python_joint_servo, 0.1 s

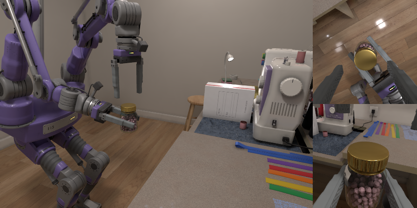R joints 8 14 146 -101 -21 -82, 515 -176 817, 94 21 -26, 22 -98 0, 58. L joints -35 43 64 -7 81 -168, 500 -179 920, 0 0 -100, -40 -92 0, 80. Torso joints 164. Camera 850 -779 1107, -36 88 -31, 92 39 2
right.servo_j([0.137, 0.243, 2.541, -1.768, -0.358, -1.431])
right.gripper.move(0.058)
left.servo_j([-0.610, 0.759, 1.121, -0.116, 1.415, -2.928])
left.gripper.move(0.080)
torso.move(0.164)

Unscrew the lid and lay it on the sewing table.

right.servo_j([0.138, 0.242, 2.540, -1.767, -0.359, -1.432])
right.gripper.move(0.048)
left.servo_j([-0.610, 0.754, 1.125, -0.116, 1.413, -2.930])
